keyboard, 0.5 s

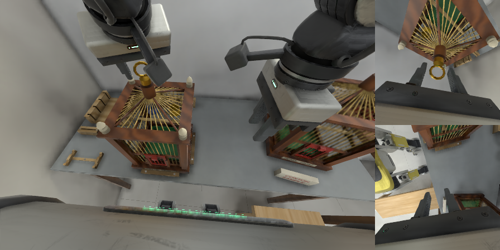R 148 217 147, 1 100 0, 9 0 100, 34. L -102 160 264, -18 86 48, -94 0 -35, 52. Base. Head 4 55. Camera 550, 0 82 58, 100 0 0

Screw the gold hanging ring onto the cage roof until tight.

L> a2 f2 k4 q23 l8
